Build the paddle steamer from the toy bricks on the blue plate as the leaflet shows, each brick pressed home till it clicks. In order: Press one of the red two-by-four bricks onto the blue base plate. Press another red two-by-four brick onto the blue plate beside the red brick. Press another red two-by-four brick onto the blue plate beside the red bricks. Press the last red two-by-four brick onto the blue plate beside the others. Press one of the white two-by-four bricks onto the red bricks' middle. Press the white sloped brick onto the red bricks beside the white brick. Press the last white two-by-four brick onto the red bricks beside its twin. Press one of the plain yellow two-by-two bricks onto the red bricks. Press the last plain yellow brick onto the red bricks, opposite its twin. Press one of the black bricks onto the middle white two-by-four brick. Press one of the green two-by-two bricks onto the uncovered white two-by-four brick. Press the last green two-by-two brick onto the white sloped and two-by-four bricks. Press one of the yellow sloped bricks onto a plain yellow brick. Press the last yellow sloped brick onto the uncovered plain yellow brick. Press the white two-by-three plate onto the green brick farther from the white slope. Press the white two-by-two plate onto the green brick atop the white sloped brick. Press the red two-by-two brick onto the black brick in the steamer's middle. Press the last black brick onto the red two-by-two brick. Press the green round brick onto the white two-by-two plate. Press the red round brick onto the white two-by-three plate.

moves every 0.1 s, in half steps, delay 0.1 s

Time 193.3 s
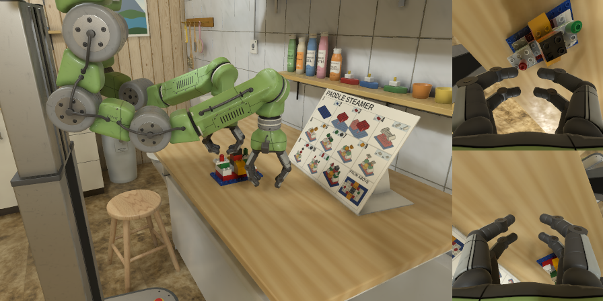C521 R528600455500600500402500520040t518472646i518528646m482527646r482473646e455558441 L498597499500600499600500490027t518521630i518478630m482481631r482518630e428552524

L609456498502494499500t500514504i500485506m500484505r500516505
L614470497502494499500t500514509i500483512m500482512r500518512
L612482498501492497500t500513513i500489512m500489511r500515513
L605492498500492496500i500492509m500491509
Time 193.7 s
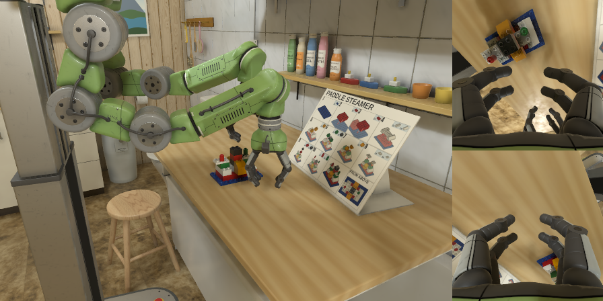C521 R528600455500600500402500520040t518472646i518528646m482527646r482473646e455558441 L517586499499600500600501494047t518531633i518469634m482469634r482531633e449542519

L587504499500494496500r500503504
L566512499t500501502i500498502
L541516500498498497500
L519516501498498497500
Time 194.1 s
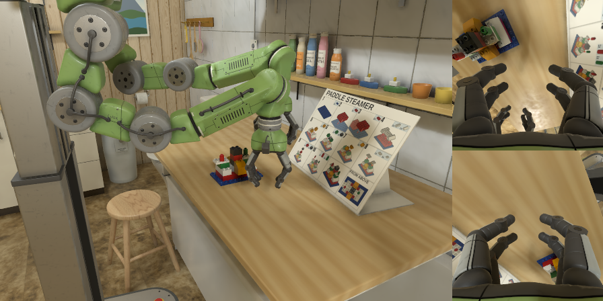C521 R528600455500600500402500520040t518472646i518528646m482527646r482473646e455558441 L540586499498600501600502499068t518542645i518457645m482457645r482543645e466536516

L505512501
Lt500501500
hold
hold
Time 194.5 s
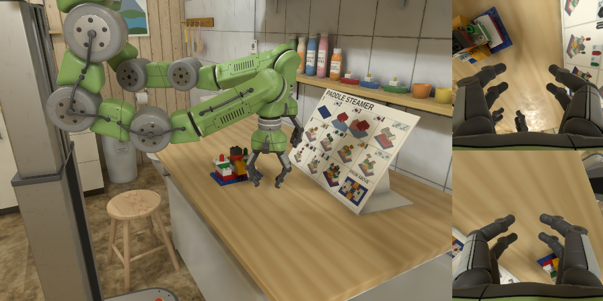C521 R528600455500600500402500520040t518472646i518528646m482527646r482473646e455558441 L543589499499600500600501500069t518542645i518457645m482457645r482543645e468536516

hold
hold
hold
hold
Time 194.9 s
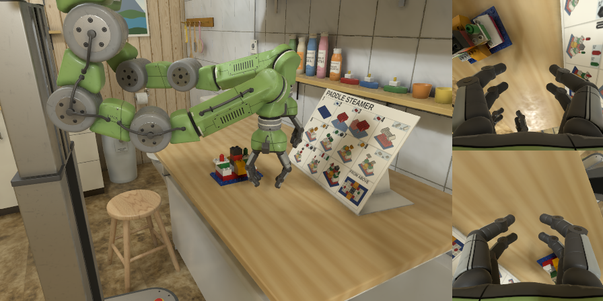C521 R528600455500600500402500520040t518472646i518528646m482527646r482473646e455558441 L543589498500600500600500500070t518543645i518457645m482457645r482543645e468537516

hold
hold
hold
hold
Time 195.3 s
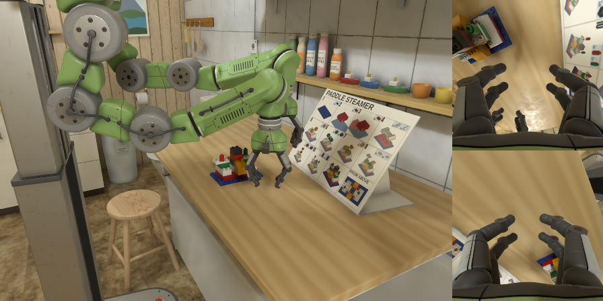C521 R528600455500600500402500520040t518472646i518528646m482527646r482473646e455558441 L543589498500600500600500500070t518543645i518457645m482457645r482543645e468537516

done
